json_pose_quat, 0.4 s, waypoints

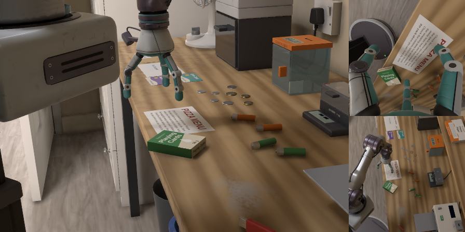R 451 91 75, -1 0 -100, 74 -67 0, 109, tips 0 -61 123, 53 31 124, -53 31 124. Camera -310 -464 352, 78 53 -34, 55 -84 -4
{"arm": {"position": [0.451, 0.091, 0.075], "rotation": [0.000, -0.914, -0.406, 0.005], "gripper": 0.109, "thumb": [0.000, -0.061, 0.123], "index": [0.053, 0.031, 0.124], "middle": [-0.053, 0.031, 0.124]}}

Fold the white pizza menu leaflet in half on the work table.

{"arm": {"position": [0.458, 0.094, 0.042], "index": [0.053, 0.031, 0.123], "middle": [-0.053, 0.031, 0.123]}}
